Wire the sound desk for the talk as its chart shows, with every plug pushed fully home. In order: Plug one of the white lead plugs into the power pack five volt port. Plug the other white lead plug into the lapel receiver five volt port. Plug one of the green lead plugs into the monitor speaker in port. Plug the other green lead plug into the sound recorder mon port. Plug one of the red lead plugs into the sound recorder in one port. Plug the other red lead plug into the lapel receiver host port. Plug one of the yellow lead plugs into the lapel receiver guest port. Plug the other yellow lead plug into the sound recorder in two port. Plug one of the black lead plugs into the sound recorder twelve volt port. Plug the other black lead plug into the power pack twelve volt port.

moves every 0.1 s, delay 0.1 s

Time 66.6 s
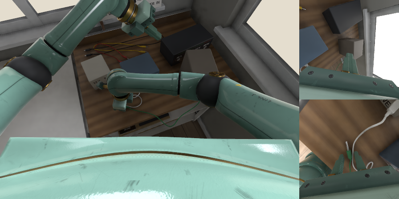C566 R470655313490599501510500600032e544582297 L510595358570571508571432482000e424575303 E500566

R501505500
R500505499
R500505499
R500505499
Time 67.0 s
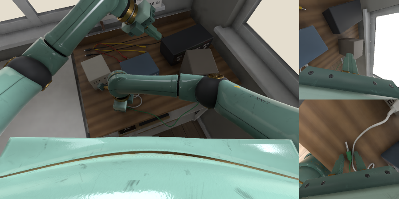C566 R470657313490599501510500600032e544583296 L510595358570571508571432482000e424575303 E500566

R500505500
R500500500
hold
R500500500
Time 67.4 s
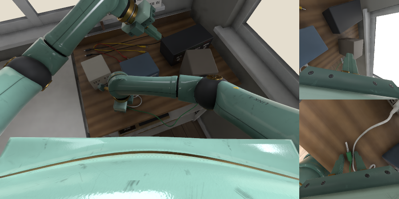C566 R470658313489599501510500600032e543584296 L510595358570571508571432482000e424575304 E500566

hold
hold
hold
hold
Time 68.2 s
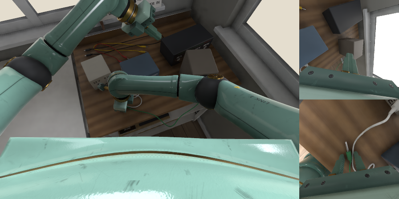C566 R470657313489599501510500600015e544583296 L510595358570571508571432482000e424575303 E500566

R500499499
hold
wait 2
R501488500 L501496511
R505475500500501500500 L501493523
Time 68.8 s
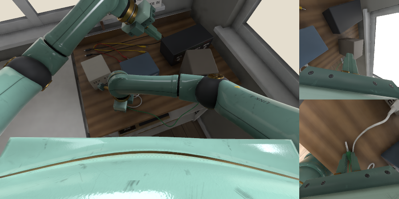C566 R471655313489599501510500600013e545583297 L511594360570571508571432482000e425574304 E500566

R515465501500504500500 L502490534
R525462501499507499500 L502490537
R535461501499509499500 L502491533
R542466502499509499500 L501493524
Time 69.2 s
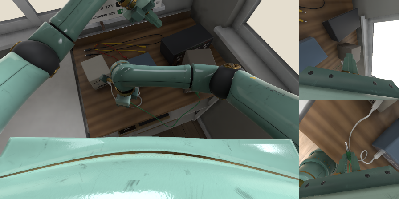C566 R478642313489599502517500599013e552579301 L511591373570571507571432482000e432567309 E500566

R546470502500509499500 L501496513
R548473502500509499500 L500498504
R550475502499509499500
R551476502499509499500
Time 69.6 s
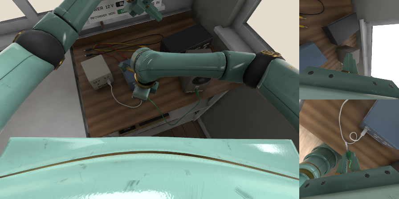C566 R497630314490599504530500595013e572572305 L511590377570571508571432482000e437563311 E500566

R552477502499509499500
R552480502499509499500
R552481504499509499500
R552481505500509499500
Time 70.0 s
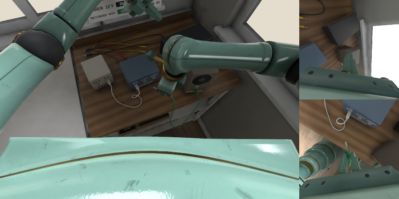C566 R518620315491599504542500591013e592564303 L511590378570571508571432482000e437563311 E500566

R553482507500509499500
R553482509500509499500
R552483512499509499500
R551484515499509500500
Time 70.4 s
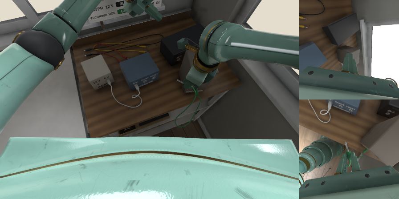C566 R542612319492600505555500584013e615554292 L511590378570571508571432482000e437563311 E500566

R550486518500509500500
R550487520500510500500
R549488524500510499500
R546491527500509499500
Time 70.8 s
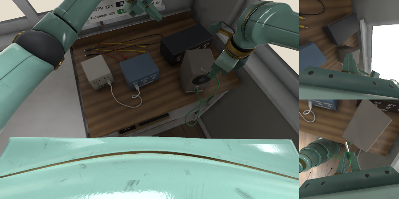C566 R561607327492600506564501576013e623549283 L511590378570571508571432482000e437563311 E500566

R540493534501509500500
R533494540501509500500
R520495547501509500500
R506497552501509500500
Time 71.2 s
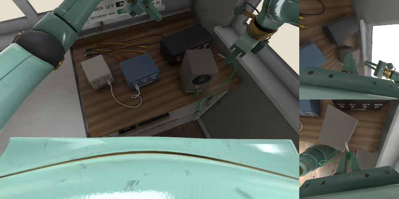C566 R577604342493600507574501568013e626547281 L511590378570571508571432482000e437563311 E500566

R494497555501509499500
R488497553501509499500
R486497550501508500500
R486498545502507500500
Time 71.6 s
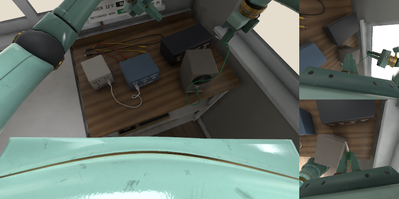C566 R575604364494600507582501557013e614547294 L511590377570571508571432482000e437563311 E500566

R488498536502505500500
R490498526501503499500
R494499514
hold
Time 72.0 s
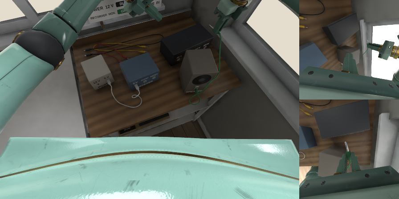C566 R571603378494600508585501552013e600547305 L511590377570571508571432482000e437563311 E500566

R500499500501500500500
hold
hold
R499500499 B500499500
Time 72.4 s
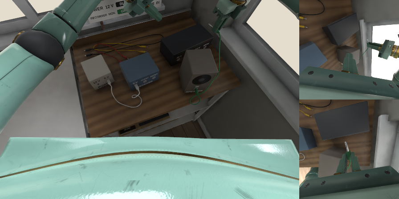C566 R571603378494599509585500552013e598547306 L511590378570571508571432482000e437563311 E500566

B503492496
B508479490
B512467485
B514462482
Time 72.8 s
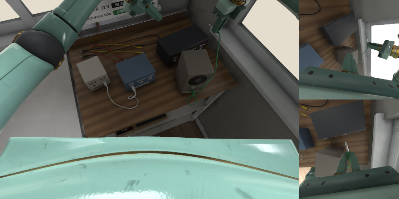C566 R571603378495599509585499552013e598547306 L511589378570571508571432482000e436563311 E500566

L503500500 B513465483
B509476489
B504489495
hold
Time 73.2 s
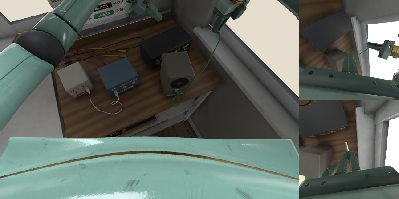C566 R570604378494599508585501552013e597547305 L511590377570571508571432482000e435563311 E500566

hold
hold
hold
hold
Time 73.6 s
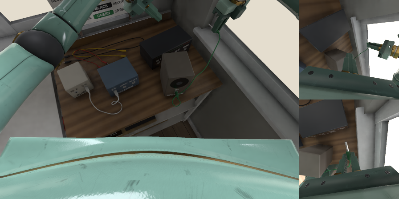C566 R570603378495599509585500552013e598547306 L511590378570571508571432482000e437563311 E500566

hold
hold
hold
hold
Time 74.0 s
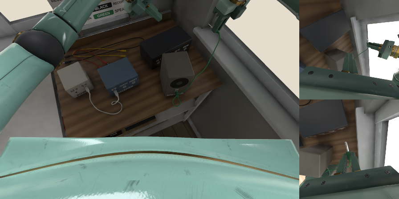C566 R571603378495599509585500552013e599547306 L511590378570571508571432482000e437563311 E500566

R500502499 L500502499
R500509499e500513501 L500509500e500511501
R500517500e501525502 L500517500e499521502
R500525500e502531502 L500525500499500500500e498528503
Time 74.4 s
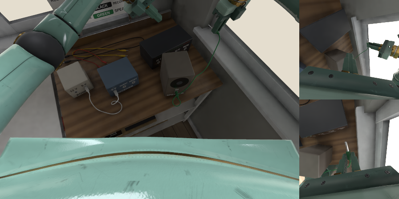C566 R571604378495599509585500552013e599547305 L511591377570571508571432482000e437562311 E500566

R500526501e502529502 L500526501e498528502
R500523499e503527502 L500523500e497527503
R500521499500500500500e503526503 L500521499e496526503
R500521500e503524503 L499521499e495525504
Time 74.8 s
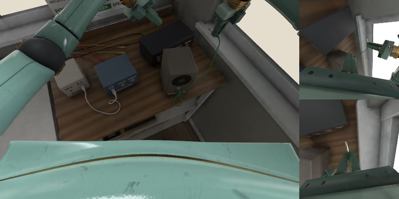C566 R571606374495599509585500552013e600552303 L511592374570571508571432482000e436566309 E500566

R499521500e504524503 L500521500e495525504
R500520499e505524503 L500520500e495525505
R500520499e505524503 L500520499e495525505
R500520499e505523503 L500520499e494525504
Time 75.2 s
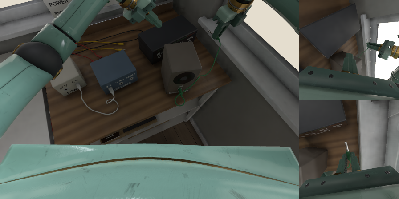C566 R571606371495600508585500552013e602553300 L511592370570571508571432482000e434568307 E500566

R500519499e505523503 L500519499e494524505
R500515499e506521503 L500515499e493522506
R500509499e506516503 L500508499501500500500e492516507
R500502499
